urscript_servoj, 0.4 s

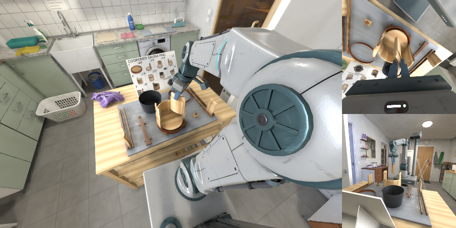R joints -2 -12 -14 124 10 59 -57, 391 -35 1161, 20 17 -97, -65 76 0, 9. Torso joints 542. Base. Head -18 51. Camera -4 126 1548, 60 -20 -78, -31 -95 0
servoj([-0.0334, -0.2163, -0.2373, 2.1614, 0.1792, 1.0371, -0.9877])
rq_move(235)
set_torso([0.542])
set_base([0.000, 0.000, 0.0000])
set_head([-0.3167, 0.8888])

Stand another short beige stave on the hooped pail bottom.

servoj([-0.1158, -0.2140, -0.1663, 2.3874, 0.2375, 0.8172, -1.0336])
rq_move(255)
set_base([0.000, 0.000, 0.0003])
